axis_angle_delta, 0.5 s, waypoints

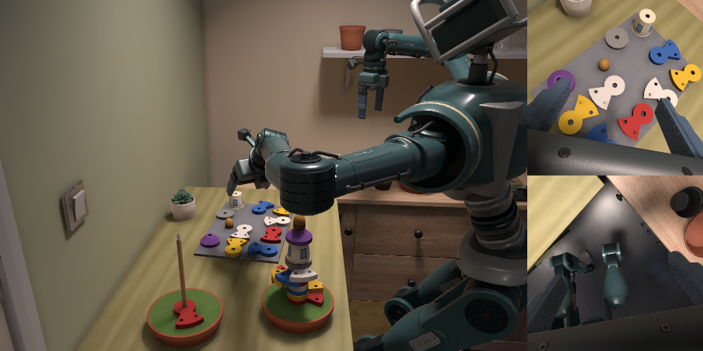R 361 -208 298, 0 0 -100, 0 -100 0, 110. L 483 252 173, 57 -31 -76, -47 -88 0, 92. Base. Camera -192 1098 649, 55 -74 -38, -81 -59 -1

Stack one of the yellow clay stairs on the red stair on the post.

right position: 0.0 0.0 0.0
left position: 2.6 -17.2 -8.2; rotation: 0.10 0.32 0.94 14.7
base: 0.0 0.0 0.0
